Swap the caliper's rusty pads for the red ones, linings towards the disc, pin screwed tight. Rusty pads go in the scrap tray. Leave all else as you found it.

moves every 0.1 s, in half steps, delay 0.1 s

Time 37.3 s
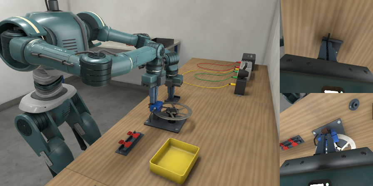C523 R515598458499600500553500585006e470543398 L543616513507599515590500456003e504554570

R502498501500390500500
R502498501500390500500
R502498501500390500500
R502500501500390500500
R502500501500390500500
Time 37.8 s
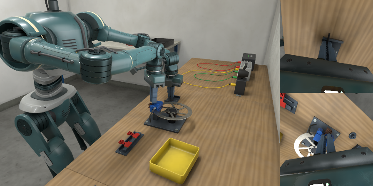C523 R515598458500600500457500590006e470541398 L543616513507599515590500456003e504554570

R501500503500388500500
R501500503500388500500
R501500503500390500500
R501500503502390501500
R501500503502390501500
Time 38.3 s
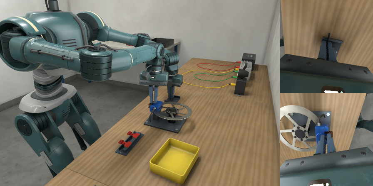C523 R515598458500600499401500512006e471539398 L543616513507599515590500456003e504554570

R501500503500390500500
R499500502500390500500
R499500502499388502500
R499500502499388502500
R499500502499390502500
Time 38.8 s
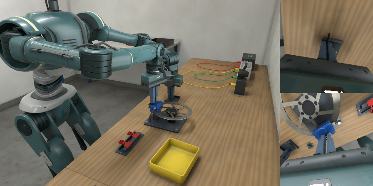C523 R515598458500600500438500422006e471538398 L543616513507599515590500456003e504554570

R499500502500390500500
R499500502499390502500
R499500502499390502500
R499500502499390502500
R499500502500396500500
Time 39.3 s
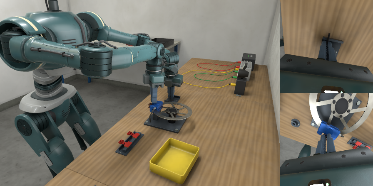C523 R515598458500600500533500406006e471537398 L543616513507599515590500456003e504554570

R499500502500434500500
hold
R500500500500496500500
hold
hold
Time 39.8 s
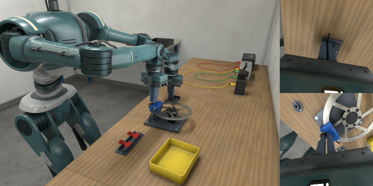C523 R515598458500600500567500426006e471537398 L543616513507599515590500456003e504554570

R500500500500500500510 L500500500500500500517
R500500500500500500507
hold
hold
R500500500500508500500 L500496500500502500500
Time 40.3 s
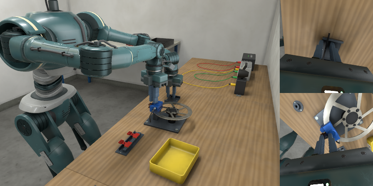C523 R515598458500600500567500426013e471537398 L543616513507599515590500456020e504554570

R500500500500546500500 L499474502500506500500
R500500500500586500500 L500452504499510502524
R498500499500606500500 L502452510499520502500
R500500500500610500500 L504468515500532504500
R500500500501610498500 L504480517500538504500
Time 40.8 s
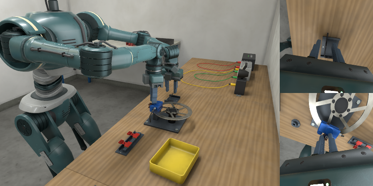C523 R515598458500600500511500401013e471537398 L543608514508599513584500446038e504550572

R500500500501610498500 L504486515498538504500
R500500500501610498500 L503486514498538504500
R500500500500610500500 L503486514498538506500
R500500500500610500500 L504486515498536506500
R500500500501610498500 L504486515500536504500
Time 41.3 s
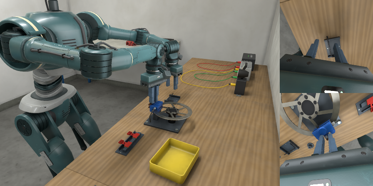C523 R515598458500600500422500437013e471538398 L544604518508599509560503420044e502547577

R500500500501610498500 L504486517500538504500
R500500500500610500500 L502488516498538504500
R500500500500610500500 L502486516498538504500
R500500500501610498500 L504486515498538504500
R500500500501610498500 L504486515498536506500
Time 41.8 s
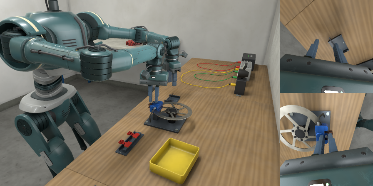C523 R515598458500600500409500542013e470540398 L545600523507600505526503403044e499544582

R500500500500610500500 L503486514498536506500
R500500500500610500500 L502486516500538504500
R500500500501610498500 L502488516500538504500
R500500500501610498500 L504486517498538504500
R500500500500610500500 L503486514498538504500
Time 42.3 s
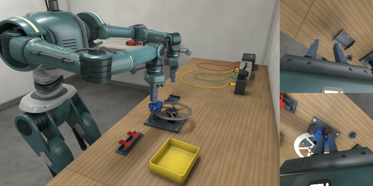C523 R515598458500600500477500597013e470541398 L545597527504600503495503400044e498543584

R500500500500610500500 L503486514498538504500
R500500500500610500500 L502486516498536504500
R500500500500610500500 L502488516498532504500
R500500500500610500500 L503490512500528504500
R500500500500610500500 L503492508500522504500
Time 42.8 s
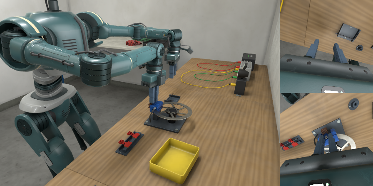C523 R515598458500600500577500564013e470544398 L546593531501600500461501408044e496541587

R500500500500602500500 L500496504499514502500
R500500500500564500500 L499498502
R500500500498524499500
hold
R500500500500500500500
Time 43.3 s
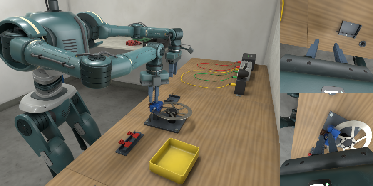C523 R515598458500600500598500520013e470545398 L546592531500600500455500411044e496541587

R500500500500500500487
hold
hold
hold
hold
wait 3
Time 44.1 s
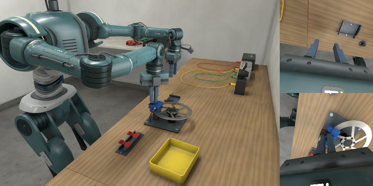C523 R515598458500600500598500520007e470545399 L546592531500600500455500411044e496541587

R500500500500492500500
R500500500500454500500
R500500500500414500500
R500500500502396501500
R500500500502392501500
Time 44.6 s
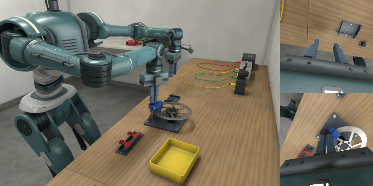C523 R515598458500600500587500550006e470544398 L546592531500600500455500411044e496541587

R500500500500390500500
R500500500500390500500
R500500500499390502500
R500500500499390502500
R501500503500390500500
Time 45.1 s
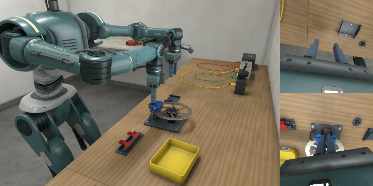C523 R515598458500600500505500600006e470542398 L546592531500600500455500411044e496541587

R501500503500390500500
R499500502500390500500
R499500502500390500500
R499500502500388500500
R499500502499388502500
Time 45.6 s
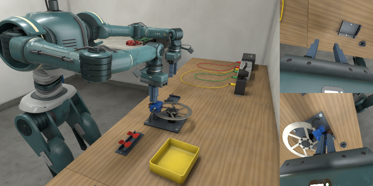C523 R515598458500600500418500558006e470540398 L546592531500600500455500411044e496541587

R499500502499390502500
R499500502499390502500
R499500502501390503500
R499500502501390503500
R499500502500390500500
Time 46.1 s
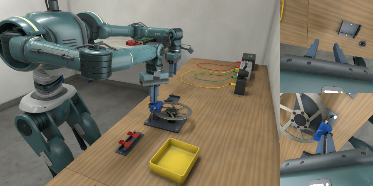C523 R515598458500600500408500461006e471538398 L546592531500600500455500411044e496541587

R499500502500390500500
R499500502499390502500
R499500502499390502500
R499502502500390500500
R499502502500390500500
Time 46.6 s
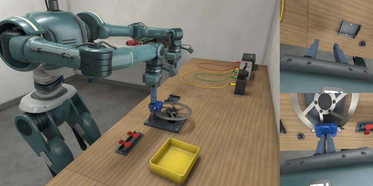C523 R515598458500600500484500401006e471537398 L546592531500600500455500411044e496541587

R499502502499390502500
R499502502499396502500
R499502502499434502500
R500502500500474500500
hold
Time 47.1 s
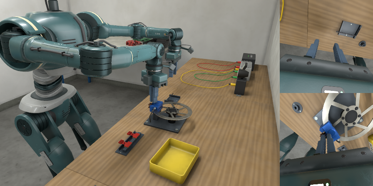C523 R515598458500600500567500425006e471537398 L546592531500600500455500411044e496541587

hold
R500502500500502500510
R499502502500502500507
hold
hold
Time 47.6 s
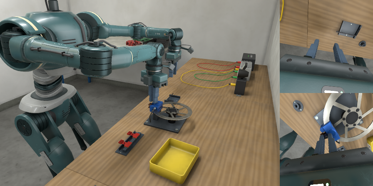C523 R515598458500600500567500426013e471537398 L546592531500600500455500411044e496541587

R501498498500508500500
R501498498500544500500
R501500498500584500500
R500500500500606500500
R500500500500610500500
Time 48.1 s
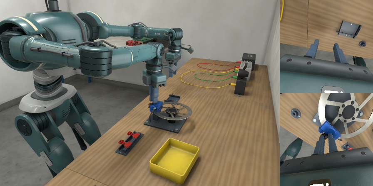C523 R515598458500600500541500409013e471537398 L546592531500600500455500411044e496541587

R500500500501610498500
R500500500501610498500
R500500500501610498500
R500500500500610500500
R500500500500610500500
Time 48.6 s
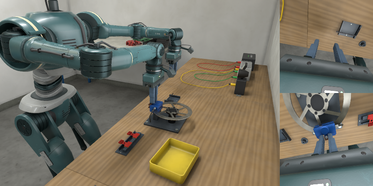C523 R515598458500600500445500417013e471538398 L546592531500600500455500411044e496541587

R500500500501610498500
R500500500501610498500
R500500500500610500500
R500500500500610500500
R500500500501610498500
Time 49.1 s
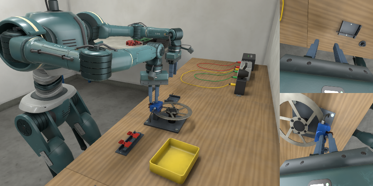C523 R515598458500600500400500502013e471539398 L546592531500600500455500411044e496541587

R500500500501610498500
R500500500500610500500
R500500500500610500500
R500500500501610498500
R500500500501610498500
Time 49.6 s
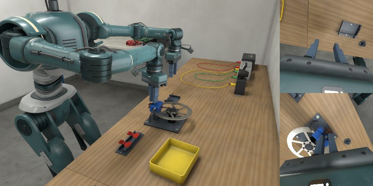C523 R515598458500600500448500586013e470541398 L546592531500600500455500411044e496541587

R500500500500610500500
R500502500500610500500
R500502500500610500500
R500500500500610500500
R500498500500610500500
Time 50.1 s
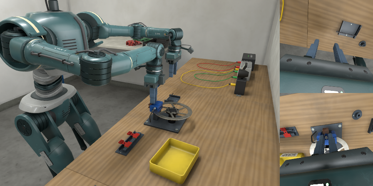C523 R515598458500600500545500589013e470543398 L546592531500600500455500411044e496541587

R500500500500610500500
R500500500500602500500e500500500
R500500500500566500500
hold
hold
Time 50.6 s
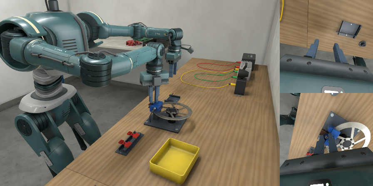C523 R515598458500600500597500522013e470544398 L546592531500600500455500411044e496541587

hold
R499500502500500500487
hold
R500500500
hold
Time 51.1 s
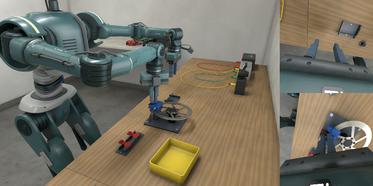C523 R515598458500600500598500521007e470544398 L546592531500600500455500411044e496541587

R500500500500476500500
R500500500500432500500
R500500500500402500500
R500500500500392500500
R500500500500390500500
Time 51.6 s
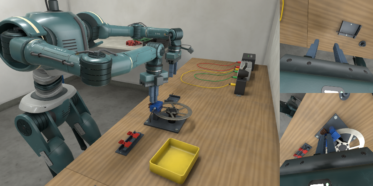C523 R515598458500600500581500559006e470543398 L546592531500600500455500411044e496541587

R500500500500390500500
R502500501500390500500
R502500501500390500500
R502500501500390500500
R502500501500390500500
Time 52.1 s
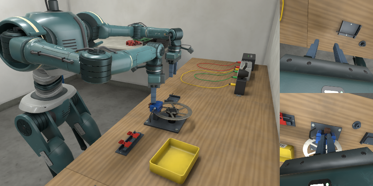C523 R515598458500600500494500600006e470541398 L546592531500600500455500411044e496541587

R502500501500390500500
R501500503500390500500
R501502503500390500500
R501502503500390500500
R501502503499390502500
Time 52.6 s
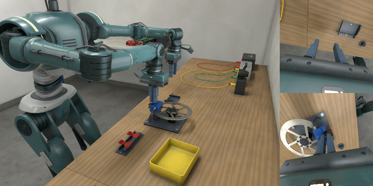C523 R515598458500600500412500548006e470539398 L546592531500600500455500411044e496541587

R499502502499390502500
R499502502500390500500
R499502502502390501500
R499502502499390502500
R499502502499390502500
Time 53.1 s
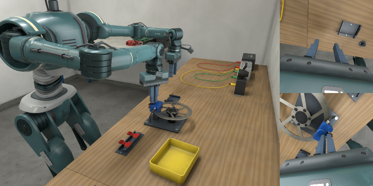C523 R515598458500600500412500452006e471538398 L546592531500600500455500411044e496541587

R499502502499390502500
R499502502501390503500
R499502502500390500500
R499502502500390500500
R499502502499390502500
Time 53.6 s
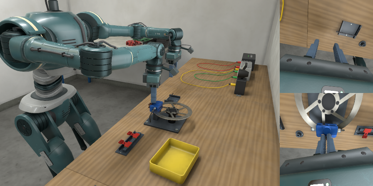C523 R515598458500600500494500400006e471537398 L546592531500600500455500411044e496541587

R499502502499390502500
R499502502500414500500
R500502500500456500500
hold
hold
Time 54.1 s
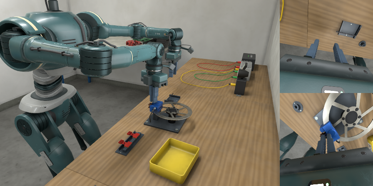C523 R515598458500600500567500425006e471536398 L546592531500600500455500411044e496541587

hold
R500502500500500500510
R500502500500500500507
hold
R500500500
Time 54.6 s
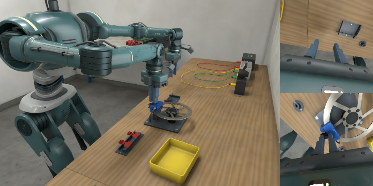C523 R515598458500600500568500426013e471536398 L546592531500600500455500411044e496541587

R500500500500526500500
R500500500500568500500
R500500500500598500500
R500500500500608500500
R500500500500610500500
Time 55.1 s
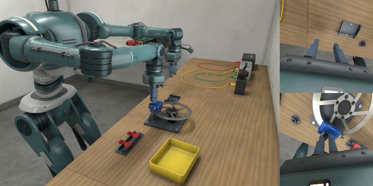C523 R515598458500600500522500402013e471537398 L546592531500600500455500411044e496541587

R500500500501610498500
R500500500501610498500
R500500500500610500500
R500500500500610500500
R500500500501610498500
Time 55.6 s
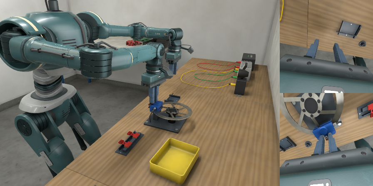C523 R515598458500600500429500429013e471538398 L546592531500600500455500411044e496541587

R500500500501610498500
R500500500500610500500
R500500500500610500500
R500500500500610500500
R500500500501610498500
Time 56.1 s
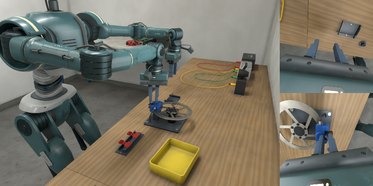C523 R515598458500600500405500532013e471539398 L546592531500600500455500411044e496541587

R500500500501610498500
R500500500500610500500
R500500500500610500500
R500500500500610500500
R500500500501610498500
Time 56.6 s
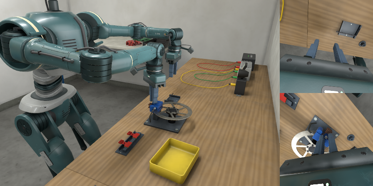C523 R515598458500600500466500594013e470541398 L546592531500600500455500411044e496541587

R500500500501610498500
R500500500500610500500
R500500500500610500500
R500500500500610500500
R500500500500610500500
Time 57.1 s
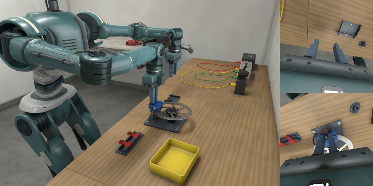C523 R515598458500600500562500579013e470542398 L546592531500600500455500411044e496541587

R500500500500610500500
R500500500500586500500
R500500500500544500500
R500500500
hold
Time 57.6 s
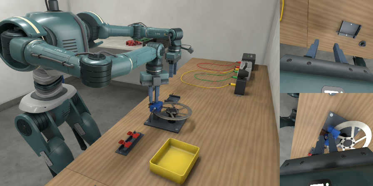C523 R515598458500600500598500520013e470544398 L546592531500600500455500411044e496541587

hold
R500500500500498500487
hold
hold
hold
R500500500500476500500
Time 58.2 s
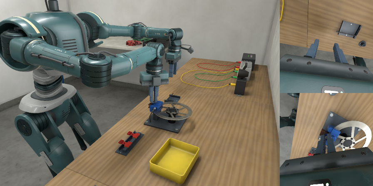C523 R515598458500600500598500521007e470544398 L546592531500600500455500411044e496541587

R500500500500434500500
R500500500500402500500
R500500500500392500500
R500500500500390500500
R500500500500390500500
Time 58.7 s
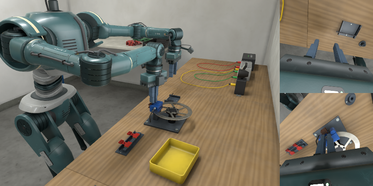C523 R515598458500600500568500574006e470543398 L546592531500600500455500411044e496541587

R502500501500390500500
R502500501499390502500
R502500501500390500500
R502500501500390500500
R502500501500390500500
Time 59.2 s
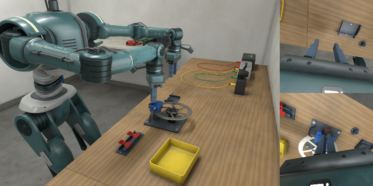C523 R515598458500600500464500593006e470540398 L546592531500600500455500411044e496541587

R501500503500390500500
R501502503500390500500
R501502503500390500500
R501502503500390500500
R501502503502390501500
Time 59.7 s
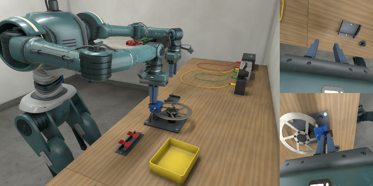C523 R515598458500600500405500530006e471539398 L546592531500600500455500411044e496541587

R501502503501390503500
R499502502499390502500
R499502502500390500500
R499502502500388500500
R499502502499388502500
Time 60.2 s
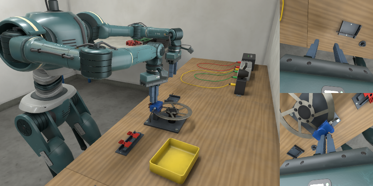C523 R515598458500600500424500435006e471538398 L546592531500600500455500411044e496541587

R499502502499390502500
R499502502499390502500
R499502502500390500500
R499502502499390502500
R499502502499390502500
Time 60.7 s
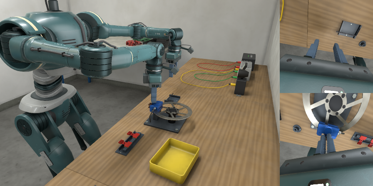C523 R515598458500600500514500401006e471537398 L546592531500600500455500411044e496541587

R499502502499414502500
R500502500500456500500
hold
hold
R500502500500502500510
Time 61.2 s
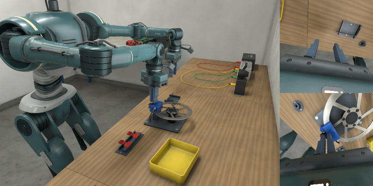C523 R515598458500600500568500426006e471536398 L546592531500600500455500411044e496541587

R500502500500502500507
hold
hold
R500500500500508500500
R500500500500542500500
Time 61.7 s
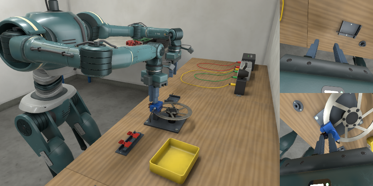C523 R515598458500600500567500426013e471537398 L546592531500600500455500411044e496541587

R500500500500580500500
R500500500500600500500
R500500500501604498500
R500500500501604498500
R500500500500604500500
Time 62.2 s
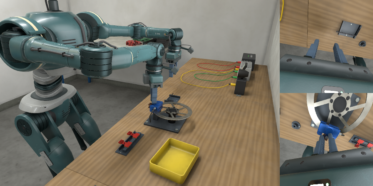C523 R515598458500600500506500400013e471537398 L546592531500600500455500411044e496541587

R500500500500604500500
R500500500501604498500
R500500500501604498500
R500500500501604498500
R500500500500604500500
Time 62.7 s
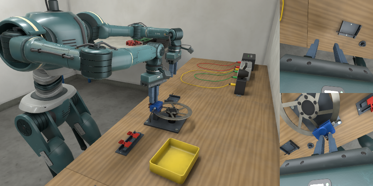C523 R515598458500600500422500437013e471538398 L546592531500600500455500411044e496541587

R500500500500604500500
R500500500501604498500
R500500500501604498500
R500500500500604500500
R500500500500604500500
